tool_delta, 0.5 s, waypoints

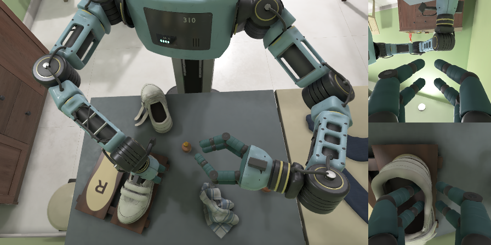R -151 721 118, 8 100 -6, 95 -9 -31, 20, tips 18 -19 131, 19 17 131, -19 17 131, -19 -16 131. L 17 446 114, -92 18 35, -35 0 -94, 14, tips 18 15 131, 19 -15 131, -19 -15 131, -19 15 132. Base. Camera 795, -6 92 39, 100 6 0

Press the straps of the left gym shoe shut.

R500501482501499500504t500499500i500503500m500503500r500496500 L500500500500500500501t500501500i500500500m500500500r500499499 B500500500
